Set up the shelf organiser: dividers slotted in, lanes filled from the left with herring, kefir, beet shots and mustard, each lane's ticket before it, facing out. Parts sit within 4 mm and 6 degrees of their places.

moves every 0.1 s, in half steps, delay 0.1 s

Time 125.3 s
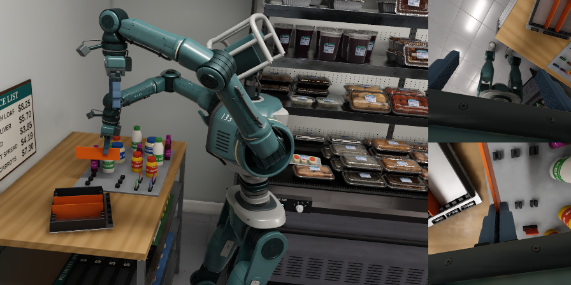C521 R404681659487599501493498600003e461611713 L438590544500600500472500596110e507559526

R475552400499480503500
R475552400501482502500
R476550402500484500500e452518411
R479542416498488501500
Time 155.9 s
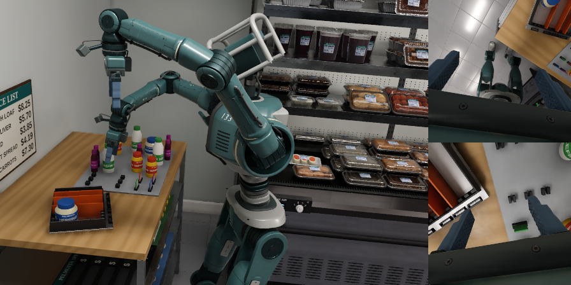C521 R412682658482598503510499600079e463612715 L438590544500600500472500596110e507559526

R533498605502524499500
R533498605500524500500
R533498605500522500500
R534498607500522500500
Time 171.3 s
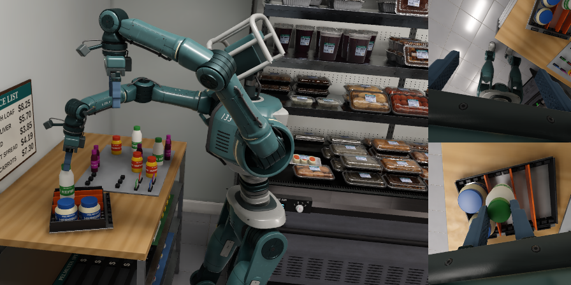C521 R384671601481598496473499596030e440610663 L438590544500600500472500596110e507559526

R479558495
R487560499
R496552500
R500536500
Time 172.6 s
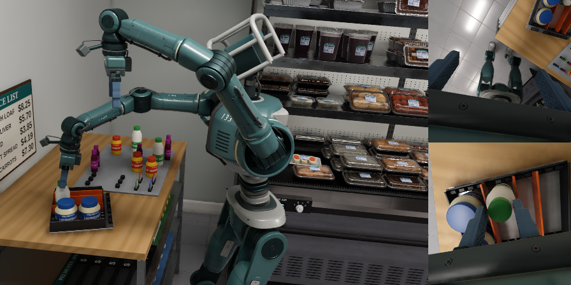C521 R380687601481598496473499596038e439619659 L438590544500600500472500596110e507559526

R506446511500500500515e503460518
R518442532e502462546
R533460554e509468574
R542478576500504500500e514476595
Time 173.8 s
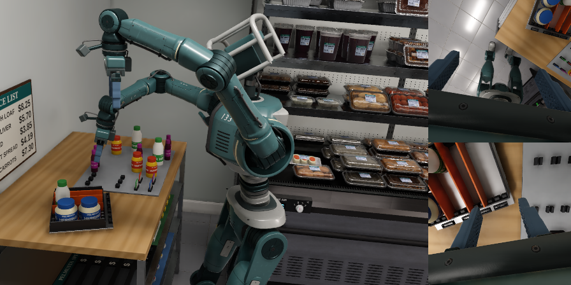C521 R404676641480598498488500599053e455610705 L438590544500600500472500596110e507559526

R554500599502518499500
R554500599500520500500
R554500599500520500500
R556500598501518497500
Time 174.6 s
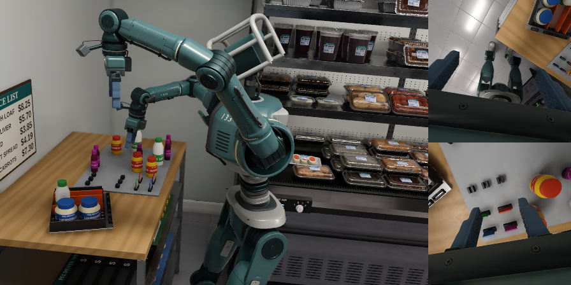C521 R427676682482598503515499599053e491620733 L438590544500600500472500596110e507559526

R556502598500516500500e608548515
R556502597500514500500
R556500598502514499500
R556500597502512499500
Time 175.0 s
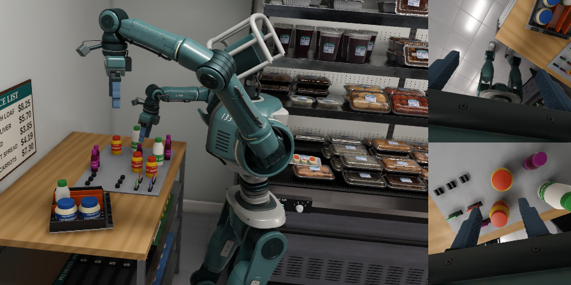C521 R439676703482598505526499597053e514629737 L438590544500600500472500596110e507559526

R553500595501510497500e586526489
R546500581e568522487
R535500564500502500500e551516487
R520500535
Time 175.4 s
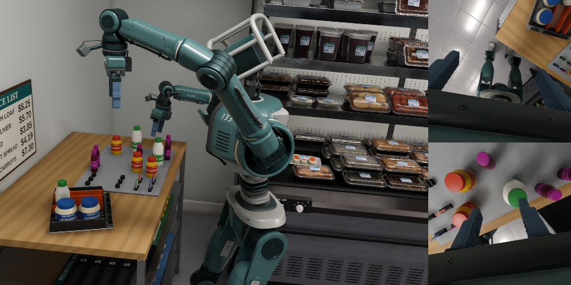C521 R451676723483598507532499595053e534635734 L438590544500600500472500596110e507559526

R507500512
hold
hold
hold
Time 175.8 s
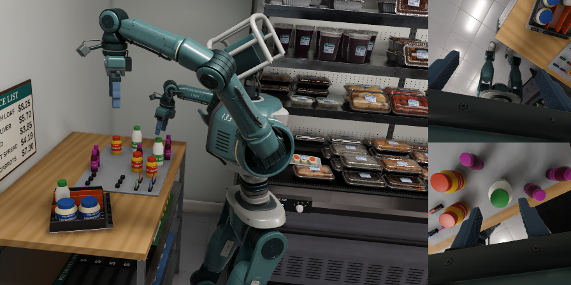C521 R453676726483598507532499595053e535636733 L438590544500600500472500596110e507559526

hold
R494522502
R489544504
R491552504e500504500
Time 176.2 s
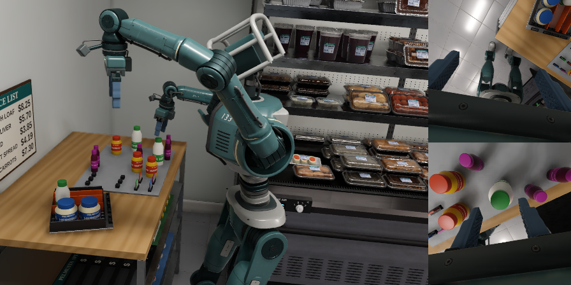C521 R452679726483598507532499595053e535635734 L438590544500600500472500596110e507559526

R496544501500498500474e499506498
R500528500
R500514500500500500500
hold
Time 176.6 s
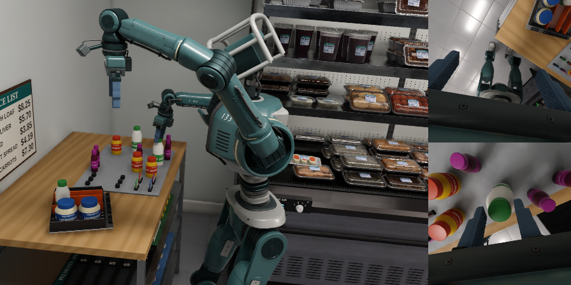C521 R451687727483598507532499595032e535636733 L438590544500600500472500596110e507559526

hold
hold
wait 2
R496478491
R490452478
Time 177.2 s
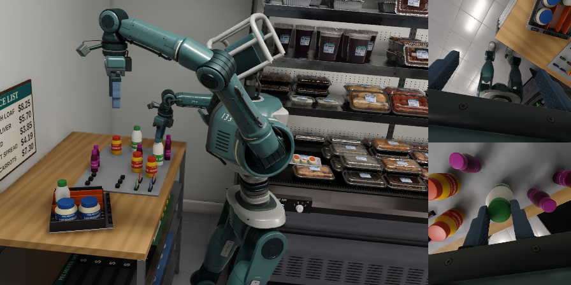C521 R451687727483598507532499595030e535636733 L438590544500600500472500596110e507559526

R481428460e463492510
R474416443500498500500e447492512
R470412432500496500500e434488512
R467418425500492500500
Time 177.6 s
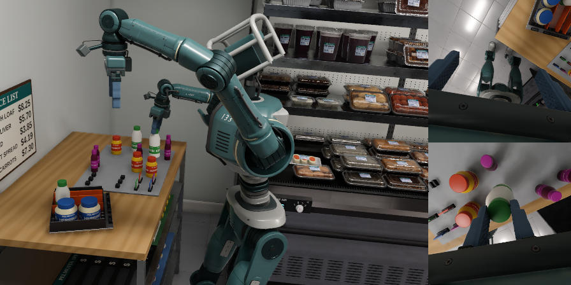C521 R447671717483598507531499595030e528634735 L438590544500600500472500596110e507559526

R463442418500490500500
R458466407500488500500
R456490399500486500500
R453504394498482501500
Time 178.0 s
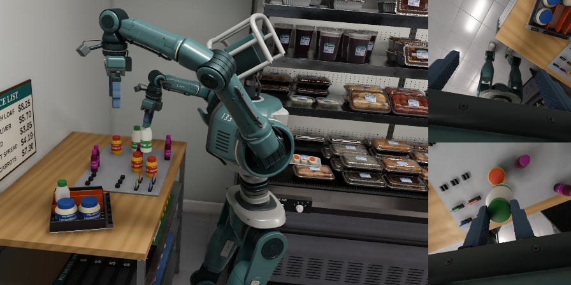C521 R439661700483598506524498597030e511628737 L438590544500600500472500596110e507559526

R453512392498482501500
R451510392498480501500
R451510392500480500500
R451512392500478500500
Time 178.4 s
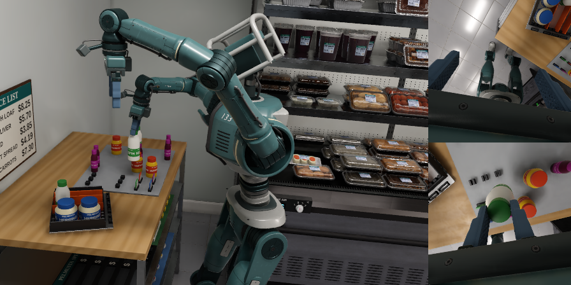C521 R429663678482598503511499599030e491619733 L438590544500600500472500596110e507559526

R453512394500478500500e403464442
R453510394498478501500e413466439
R452508394498480501500
R452510394498480501500
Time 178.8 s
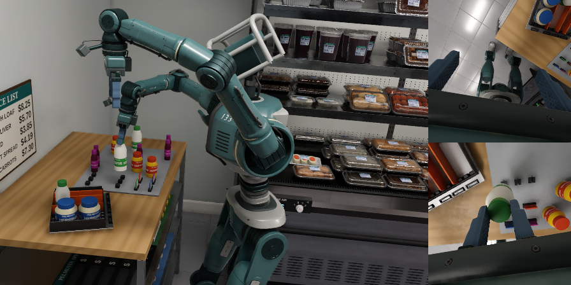C521 R419665655482598500495499600030e470612721 L438590544500600500472500596110e507559526

R451510392500480500500
R453510392501482502500
R453510392499484503500
R452510394499484503500
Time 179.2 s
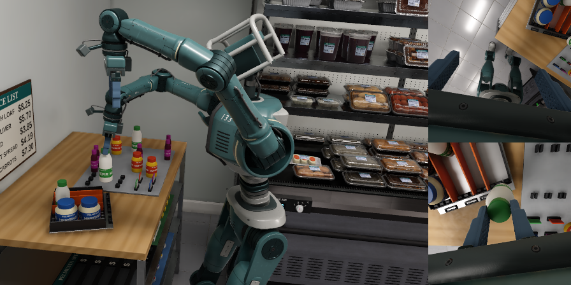C521 R409668633482598499482498598030e454609703 L438590544500600500472500596110e507559526

R450510397498486501500e454494402
R453508398498490501500e459500398
R458506411501494502500e469506407
R468506431e481506426
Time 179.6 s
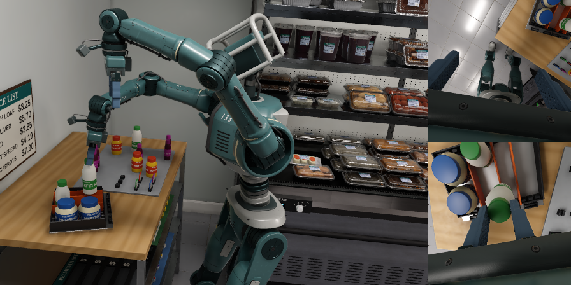C521 R399671609483598497473498596030e442609678 L438590544500600500472500596110e507559526

R480502463
R491500488498500501500
hold
hold
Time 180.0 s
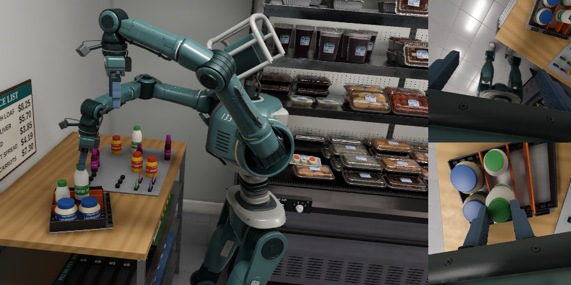C521 R396671604482598496473499596030e441609673 L438590544500600500472500596110e507559526

R501498502
hold
R494510500
R485528499
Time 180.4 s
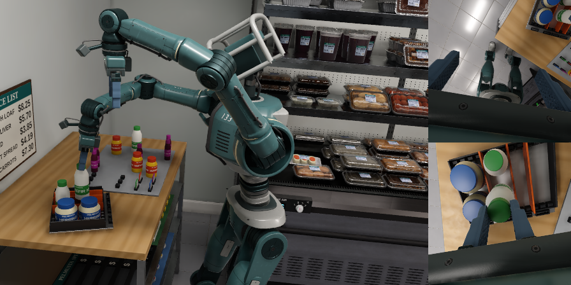C521 R396671604482598496473499596030e441609673 L438590544500600500472500596110e507559526

R482548496
R486560497
R491558499
R496544501
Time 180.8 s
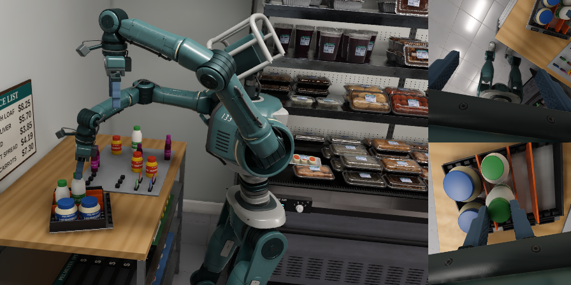C521 R393681604482598496473499596030e440614670 L438590544500600500472500596110e507559526

R500528500
R502516499
R500506500501500502510
R500500500500500500508
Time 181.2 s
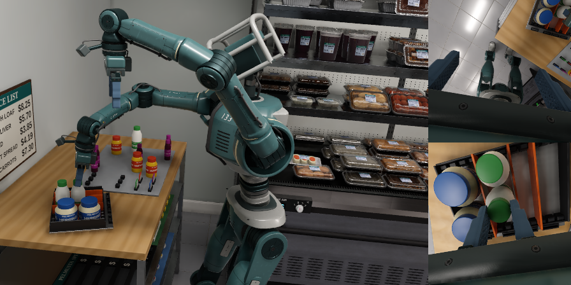C521 R393687604482598496473499596030e440617670 L438590544500600500472500596110e507559526

R500500500500500500500
hold
hold
hold
R501470504
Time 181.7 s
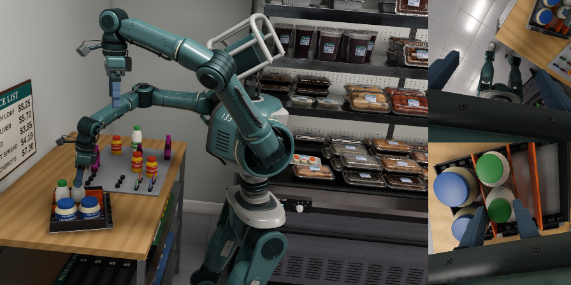C521 R393687604481598496473498596038e440617670 L438590544500600500472500596110e507559526

R503444514500500500515
R506442538
R511462564500502500500
R514480589500508500500
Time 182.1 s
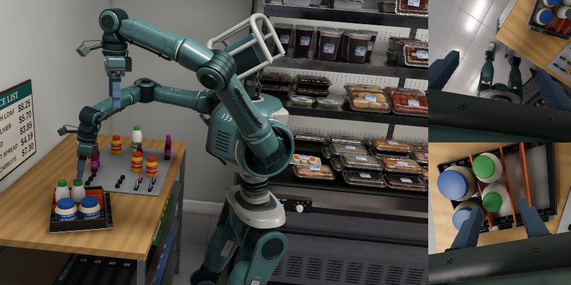C521 R394678609481598496473498596053e441613674 L438590544500600500472500596110e507559526

R517492607500512500500
R520500616499516498500e538496595
R520502614499520498500e545496592
R521502614500522500500e550500586
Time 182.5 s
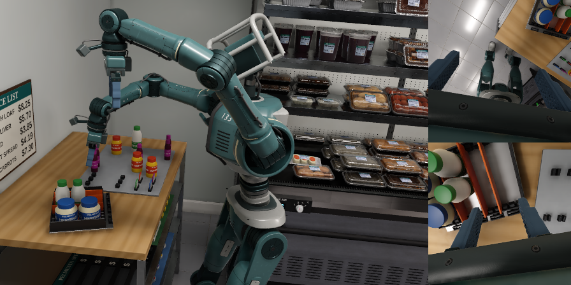C521 R398676631481598497482499598053e447612693 L438590544500600500472500596110e507559526

R521502614502524499500
R520500614502524499500
R520500614500526500500
R520500614500528500500
